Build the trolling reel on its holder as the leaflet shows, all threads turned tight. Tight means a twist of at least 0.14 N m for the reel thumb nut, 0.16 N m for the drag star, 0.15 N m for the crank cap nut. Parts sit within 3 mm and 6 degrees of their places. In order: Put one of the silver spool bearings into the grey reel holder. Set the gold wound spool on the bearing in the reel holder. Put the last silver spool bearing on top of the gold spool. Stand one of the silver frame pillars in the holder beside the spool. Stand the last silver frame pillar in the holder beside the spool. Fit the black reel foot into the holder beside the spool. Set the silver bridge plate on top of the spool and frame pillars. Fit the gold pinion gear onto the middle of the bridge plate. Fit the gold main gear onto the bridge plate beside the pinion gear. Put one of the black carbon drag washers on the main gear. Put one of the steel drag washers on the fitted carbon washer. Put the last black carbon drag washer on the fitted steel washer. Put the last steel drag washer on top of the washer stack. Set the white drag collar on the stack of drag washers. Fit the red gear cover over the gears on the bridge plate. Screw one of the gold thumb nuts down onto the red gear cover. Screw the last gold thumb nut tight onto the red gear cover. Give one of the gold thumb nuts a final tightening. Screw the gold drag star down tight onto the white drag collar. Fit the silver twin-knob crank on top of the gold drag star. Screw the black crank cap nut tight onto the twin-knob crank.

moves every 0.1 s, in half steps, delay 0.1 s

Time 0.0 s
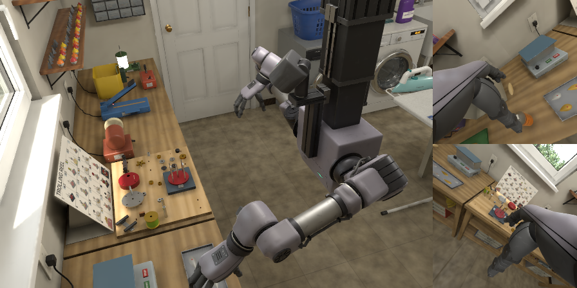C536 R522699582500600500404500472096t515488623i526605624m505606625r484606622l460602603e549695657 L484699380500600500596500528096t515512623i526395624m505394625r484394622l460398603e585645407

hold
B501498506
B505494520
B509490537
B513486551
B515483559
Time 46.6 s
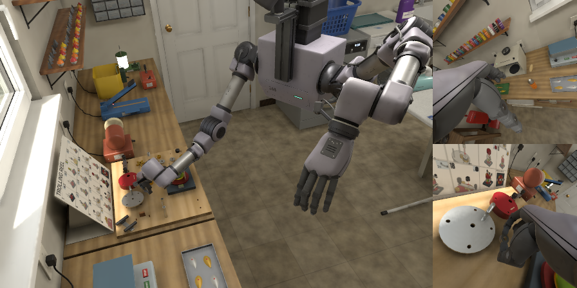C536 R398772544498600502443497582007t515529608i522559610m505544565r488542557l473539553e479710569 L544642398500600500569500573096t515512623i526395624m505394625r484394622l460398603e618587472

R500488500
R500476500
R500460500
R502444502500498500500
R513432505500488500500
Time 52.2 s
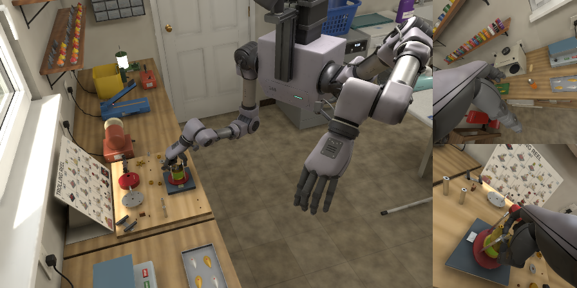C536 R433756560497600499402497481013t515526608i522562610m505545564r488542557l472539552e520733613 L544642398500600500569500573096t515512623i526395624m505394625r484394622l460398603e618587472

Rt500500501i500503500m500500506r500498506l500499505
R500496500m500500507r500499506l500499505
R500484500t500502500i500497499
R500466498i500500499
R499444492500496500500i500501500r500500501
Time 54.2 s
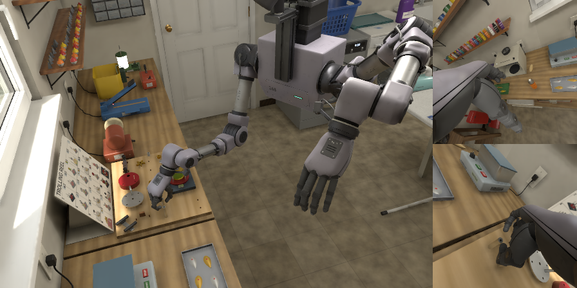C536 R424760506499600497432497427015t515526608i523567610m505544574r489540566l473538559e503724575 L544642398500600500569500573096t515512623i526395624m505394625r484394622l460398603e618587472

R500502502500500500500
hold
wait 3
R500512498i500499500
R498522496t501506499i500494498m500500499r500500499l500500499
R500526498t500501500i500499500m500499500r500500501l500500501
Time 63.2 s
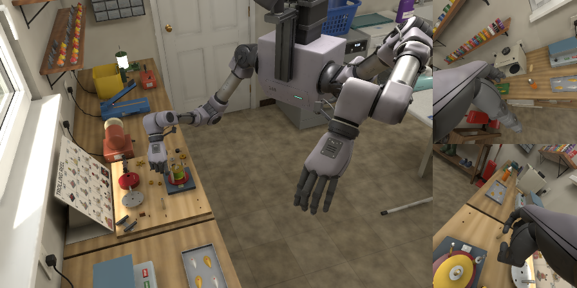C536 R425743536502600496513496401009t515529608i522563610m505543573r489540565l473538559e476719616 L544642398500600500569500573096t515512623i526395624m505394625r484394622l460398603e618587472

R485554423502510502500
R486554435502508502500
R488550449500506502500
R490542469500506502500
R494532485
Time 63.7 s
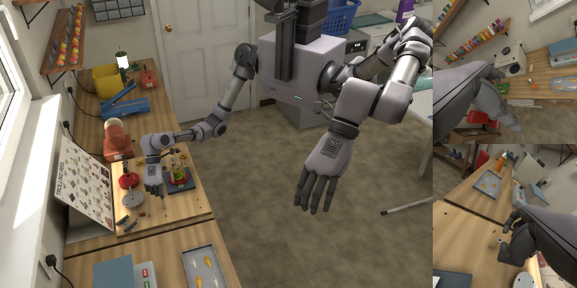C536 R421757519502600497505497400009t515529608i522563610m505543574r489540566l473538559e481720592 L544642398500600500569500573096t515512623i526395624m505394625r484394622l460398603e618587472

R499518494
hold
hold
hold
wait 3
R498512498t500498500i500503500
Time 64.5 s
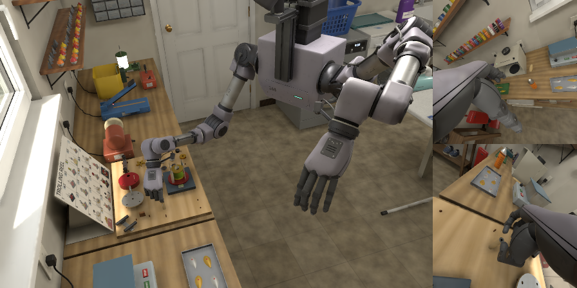C536 R421760517501600497504497400009t515529608i522563610m505543574r489540566l473538559e482720589 L544642398500600500569500573096t515512623i526395624m505394625r484394622l460398603e618587472

R498522498
R500524498
R500522500
R500512500
R500504500
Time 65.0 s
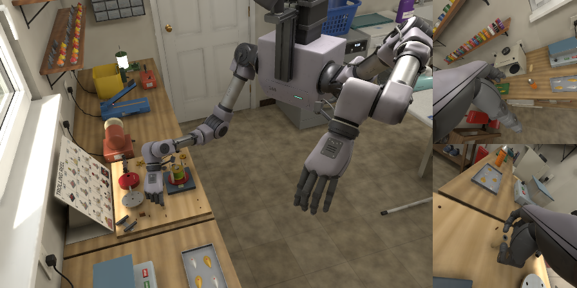C536 R421765517501600497504497400012t515527608i523566610m505543574r489540566l473538559e482720589 L544642398500600500569500573096t515512623i526395624m505394625r484394622l460398603e618587472

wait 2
Rt501504500i500496500
Rt501506500i500495500
Ri499495500
Ri500495500
Ri500495500
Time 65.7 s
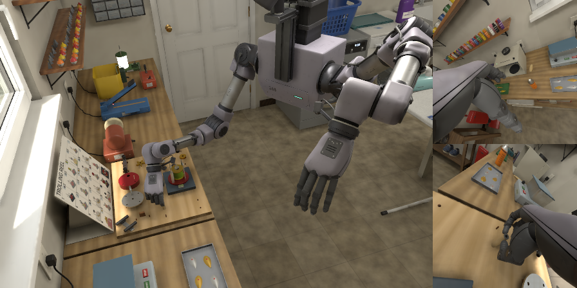C536 R421765517501600497504497400005t516532608i522561610m505543574r489540566l473538559e482720589 L544642398500600500569500573096t515512623i526395624m505394625r484394622l460398603e618587472

Rt500501500i500495500
Rt500499499i500499499
Rt500502498i500498497m500500498r500500498l500500498
R500494500t500503498i500498498m500500497r500500497
R500484500t501505499i500496499m500500497r500500497l500500497
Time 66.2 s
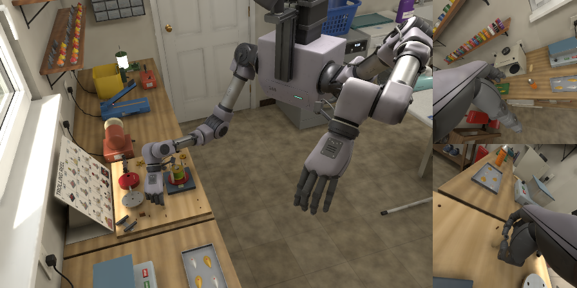C536 R421765517501600497504497400003t516532608i522557609m505543573r489540565l473538559e482720589 L544642398500600500569500573096t515512623i526395624m505394625r484394622l460398603e618587472

R500470502t501504499m500500497r500500497
R503456506500498500500m500500497r500500497l500500498
R510444517500492500500i500496498m500500497r500500497l500500498
R520436532500486500500m500500497r500501497l500500498
R528434549500482500500m500500497l500501498
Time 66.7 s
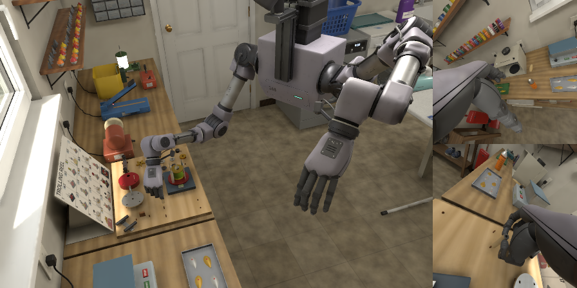C536 R422756519501600497506497400001t516534608i522557610m505543568r489540560l473538555e481720591 L544642398500600500569500573096t515512623i526395624m505394625r484394622l460398603e618587472

R535434560500476498500
R541436570500472498500
R543442571502472498500m500501499r500501499l500501499
R543450573502472498500
R541456572500472498500
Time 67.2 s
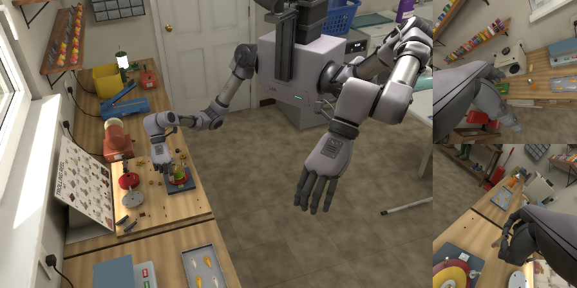C536 R432738535501600497528497404002t516534608i522556610m505544565r488542558l473539553e477720609 L544642398500600500569500573096t515512623i526395624m505394625r484394622l460398603e618587472

R538466566500472498500
R535476556500476498500
R527488543500482496500
R518500530500488496500
R508506517500494498500
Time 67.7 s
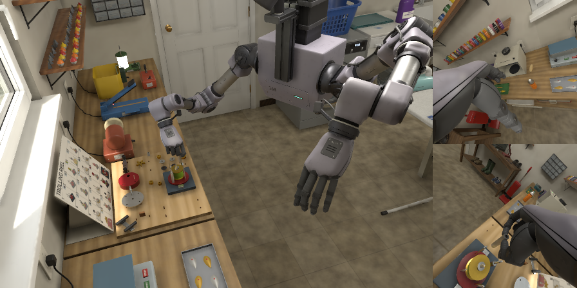C536 R441730551501600497549497413002t516534608i522556610m505544565r488542557l472539552e470711634 L544642398500600500569500573096t515512623i526395624m505394625r484394622l460398603e618587472

hold
hold
hold
hold
hold
hold
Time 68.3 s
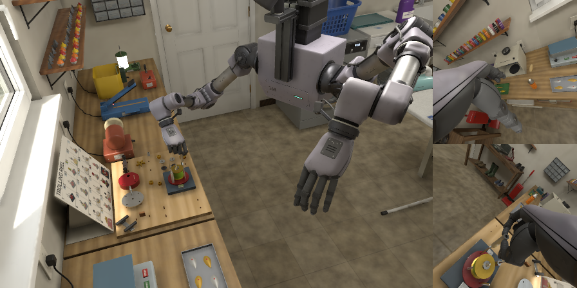C536 R443731554502600497551497414002t516534608i522556610m505544565r488542557l472539552e469709637 L544642398500600500569500573096t515512623i526395624m505394625r484394622l460398603e618587472

hold
R500502502498500496500
R500504502497500494500
R498506502498500496500
R500506500
R500508500
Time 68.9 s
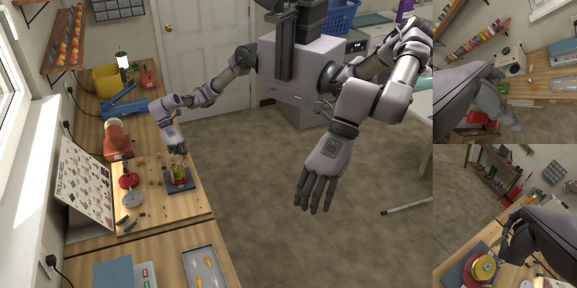C536 R443731554505600496551494414002t516534608i522556610m505544565r488542557l472539552e469708638 L544642398500600500569500573096t515512623i526395624m505394625r484394622l460398603e618587472

R500510500
R500510500
R500510500
R500518500
R500528500
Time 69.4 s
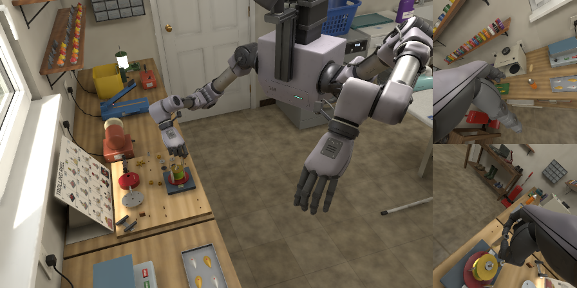C536 R443734554505600496551494414002t516534608i522556610m505544565r488542557l472539552e470710638 L544642398500600500569500573096t515512623i526395624m505394625r484394622l460398603e618587472

R500540500
R500550500
R500554500
R500552500
R500544500
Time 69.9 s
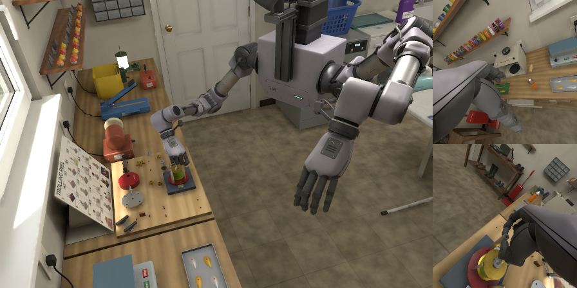C536 R443747554505600495551493414002t515534608i522556610m505544565r488542557l472539552e476715635 L544642398500600500569500573096t515512623i526395624m505394625r484394622l460398603e618587472

R502536500
R500524502
R500514502
hold
hold
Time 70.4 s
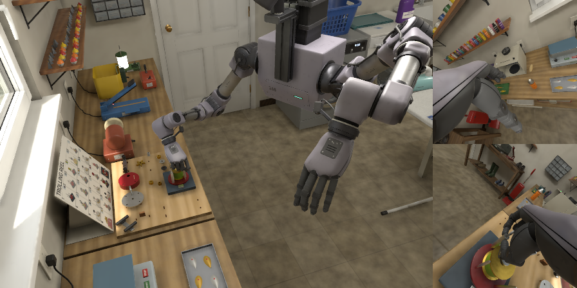C536 R443754554505600495551493414002t515534608i522556610m505544565r488542557l472539552e480718633 L544642398500600500569500573096t515512623i526395624m505394625r484394622l460398603e618587472

hold
Rt501502500i500498499
Rt500499500i500499500
Ri500501500
hold
Rt500499500i500501500
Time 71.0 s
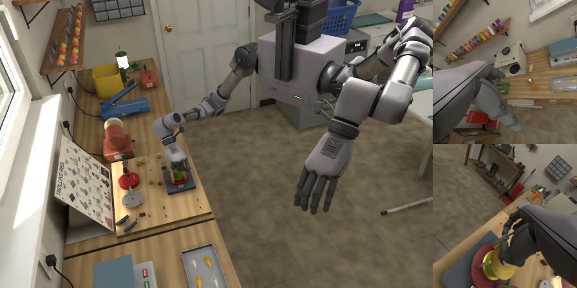C536 R443754554505600496551494414004t515532608i522558610m505544565r488542557l472539552e480718633 L544642398500600500569500573096t515512623i526395624m505394625r484394622l460398603e618587472

Ri500501500
Rt500496500i500504500
hold
Rt500498500i500504500m500499505r500499504l500499503
Rt500501501m500499507r500499505l500499504
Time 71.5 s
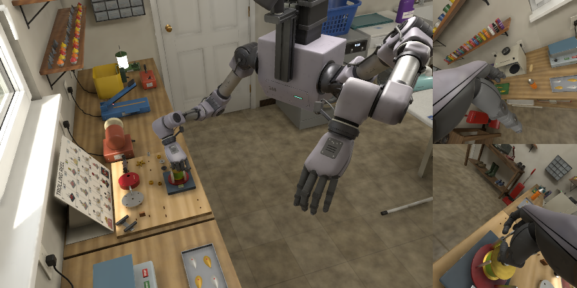C536 R443754554505600496551494414009t515529608i522562610m505544565r488542557l472539553e480718633 L544642398500600500569500573096t515512623i526395624m505394625r484394622l460398603e618587472

R500492500m500500506r500499506l500499505
R500478500m500500504r500499505l500499504
R496460498m500500503
R492446497
R471446491l500500501
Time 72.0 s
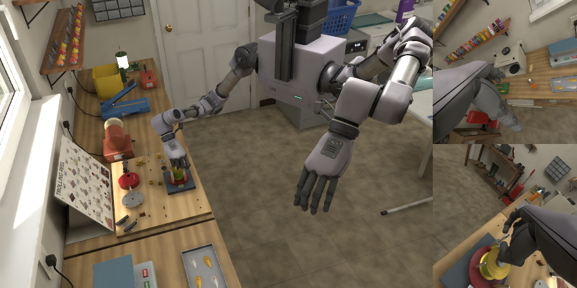C536 R442748554505600496551494414008t515530609i522563610m505543573r489540565l473538559e478717634 L544642398500600500569500573096t515512623i526395624m505394625r484394622l460398603e618587472

R440460483
R416478476
R408490475
R411500477
R419510478r500500501
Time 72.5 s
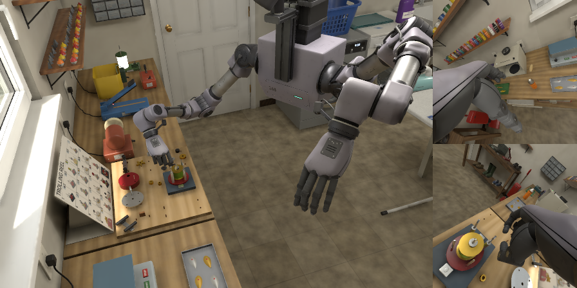C536 R423740549506600495551493414008t515530609i522563610m505543574r489540565l473538560e467712622 L544642398500600500569500573096t515512623i526395624m505394625r484394622l460398603e618587472

R435518482
R456522487
R477520495
R492512497
hold
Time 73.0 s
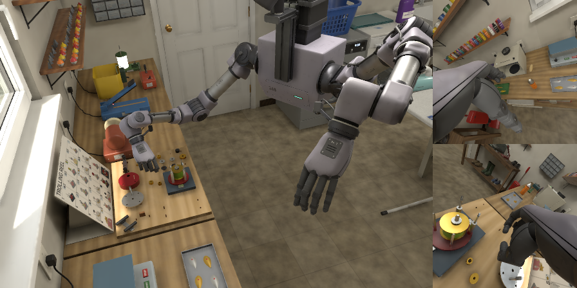C536 R410745545506600496551493414008t515530609i522563610m505543574r489540566l473538560e461707607 L544642398500600500569500573096t515512623i526395624m505394625r484394622l460398603e618587472

hold
hold
B502504500
B507514500
B514527500
B521539501
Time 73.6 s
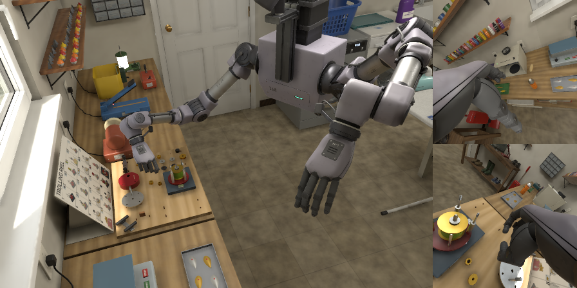C536 R411745543505600496551494414008t515530609i522563610m505543574r489540566l473538560e462708604 L545642395500600500569500573096t515512623i526395624m505394625r484394622l460398603e619587469

B526546501
B527548501
B524545500
B519537500
B513525500
